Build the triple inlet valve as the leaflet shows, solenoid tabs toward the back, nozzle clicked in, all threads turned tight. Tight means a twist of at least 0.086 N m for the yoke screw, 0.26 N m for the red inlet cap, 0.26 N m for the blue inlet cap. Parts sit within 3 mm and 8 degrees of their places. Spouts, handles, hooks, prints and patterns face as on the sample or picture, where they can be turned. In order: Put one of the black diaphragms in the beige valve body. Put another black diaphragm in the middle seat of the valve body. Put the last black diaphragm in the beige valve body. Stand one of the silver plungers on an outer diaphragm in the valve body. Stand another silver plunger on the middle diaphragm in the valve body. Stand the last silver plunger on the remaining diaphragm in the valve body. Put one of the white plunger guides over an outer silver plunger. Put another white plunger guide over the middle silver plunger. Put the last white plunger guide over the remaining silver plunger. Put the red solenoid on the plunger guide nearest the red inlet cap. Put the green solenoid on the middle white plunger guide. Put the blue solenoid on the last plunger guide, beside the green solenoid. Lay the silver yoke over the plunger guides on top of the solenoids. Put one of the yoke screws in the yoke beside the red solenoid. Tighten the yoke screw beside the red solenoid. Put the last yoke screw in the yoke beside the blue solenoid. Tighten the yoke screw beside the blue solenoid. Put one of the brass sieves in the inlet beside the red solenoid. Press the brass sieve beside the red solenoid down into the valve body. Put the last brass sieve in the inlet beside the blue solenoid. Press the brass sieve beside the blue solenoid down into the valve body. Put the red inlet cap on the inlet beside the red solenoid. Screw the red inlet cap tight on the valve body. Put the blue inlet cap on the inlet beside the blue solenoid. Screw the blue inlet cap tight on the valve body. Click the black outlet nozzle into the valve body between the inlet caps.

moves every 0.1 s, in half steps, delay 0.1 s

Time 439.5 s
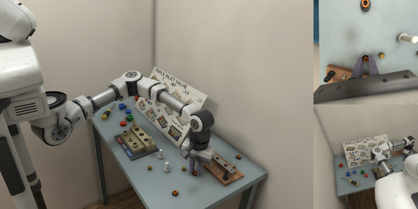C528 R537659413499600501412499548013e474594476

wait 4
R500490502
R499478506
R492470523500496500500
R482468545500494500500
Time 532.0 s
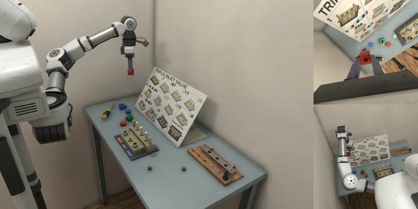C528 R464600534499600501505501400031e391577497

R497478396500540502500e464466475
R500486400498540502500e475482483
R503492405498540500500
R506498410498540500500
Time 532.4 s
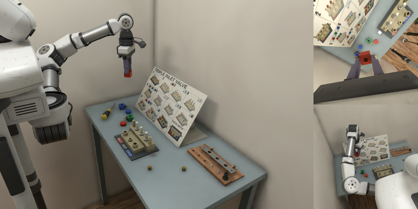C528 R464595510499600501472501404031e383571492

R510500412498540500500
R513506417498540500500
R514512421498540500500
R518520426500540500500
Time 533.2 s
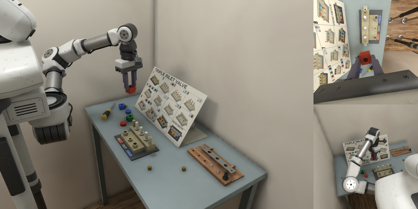C528 R471603480500600502426501433031e388575496

R528594467500528500500e515514509
R520598479500520500500e505514507
R512592490500512500500e502526511
R507580495
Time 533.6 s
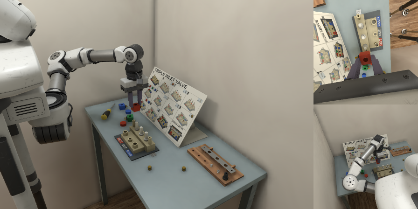C528 R476622474499600501415500448031e392580499

R504562499500502500500
R502540500
R500524500
hold
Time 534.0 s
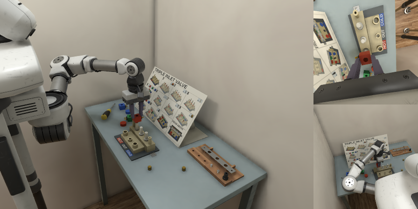C528 R477634473499600501414500449031e392585501

hold
R500500500
hold
hold
hold
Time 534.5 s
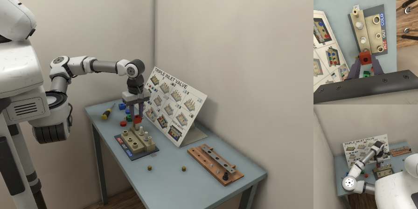C528 R477635473499600501414500449031e392586501

R500500502498500500500
R498502502
R498506502498500500500
R500508500498500500500
R500510500
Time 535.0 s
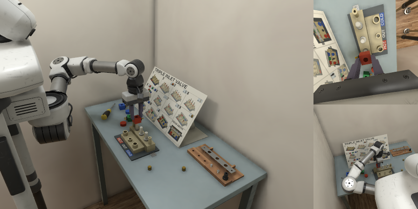C528 R476635474499600500414500449031e392587501

R500512500
R500512500
R500512500
R500512500
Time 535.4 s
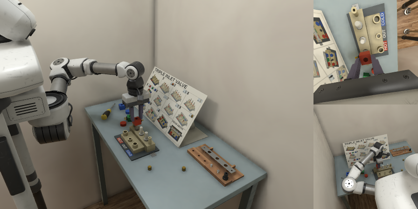C528 R476638474500600500414499449031e391588501

R500510500
R500510500
R500512500
R500512500
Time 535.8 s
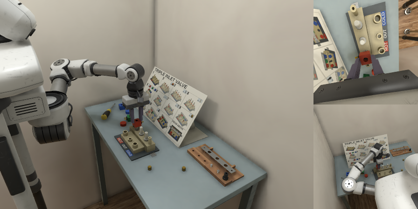C528 R476640474500600500414499449031e391589502

R500512500
R500510500
R500510500
R500512500
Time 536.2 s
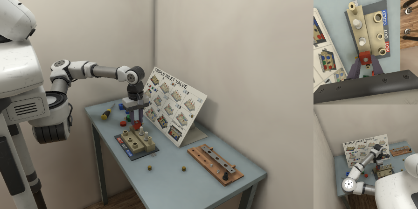C528 R476643474499600500414499449031e391591502

R500510500
hold
hold
hold
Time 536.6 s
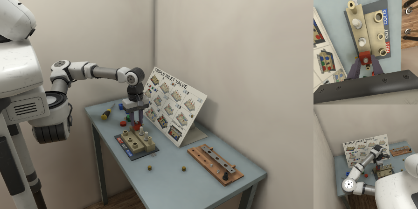C528 R476644474499600500414499449031e391591502

R500500500
hold
hold
hold
R500500500500500500514
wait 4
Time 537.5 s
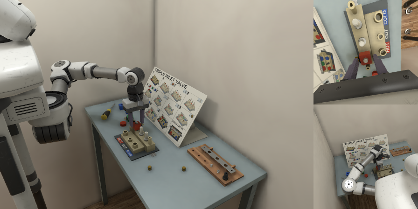C528 R476644474500600500414499449045e391591502

hold
R500492500
R499484504
R492480521500506500500
R486480544500512500500
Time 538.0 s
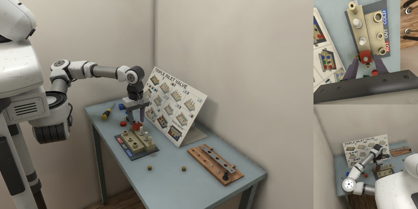C528 R476642474500600500414499450045e391591502

R477486571500518500500
R471494590500524500500
R467502600502528500500
R467510600502528500500
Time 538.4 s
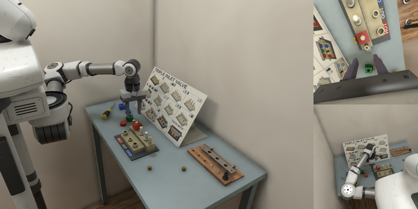C528 R470640493500600500406500466045e381594500

R469524590502526502500
R476538575502522502500
R485546548502514500500
R494546523
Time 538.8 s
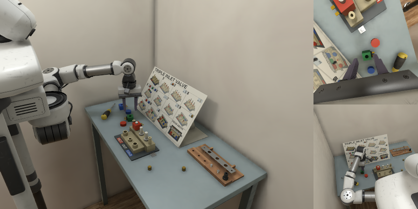C528 R465645508499600500402499480045e377599499

R499536508
R500522502
R500510500
R500504498
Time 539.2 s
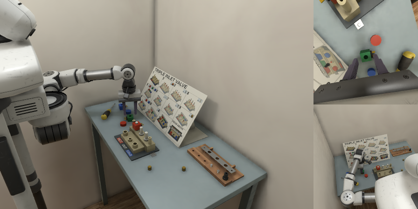C528 R465652509499600500402499481045e376603499

R500500498500502500500
hold
R500500500500500500500
hold
R500502500
R500510500
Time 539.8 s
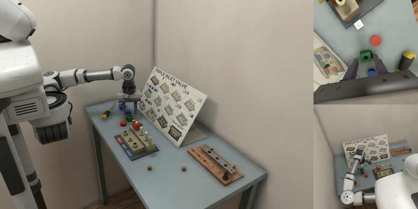C528 R465652509499600500402499482045e376603499

R498518500
R498518502498500500500
R500512502
hold
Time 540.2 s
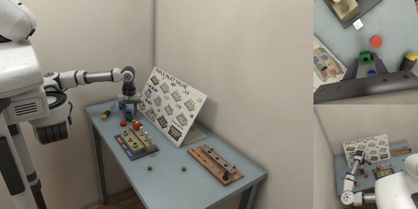C528 R464655509499600500402499482045e376605499

R500502500
hold
hold
R500500500500500500482
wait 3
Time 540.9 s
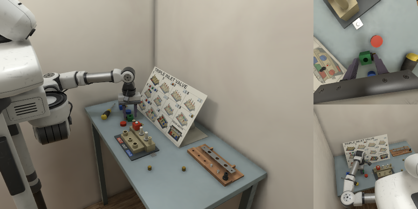C528 R464656509499600500402499482045e376605499

hold
R500500500500500500493
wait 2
R500490500
R500476498
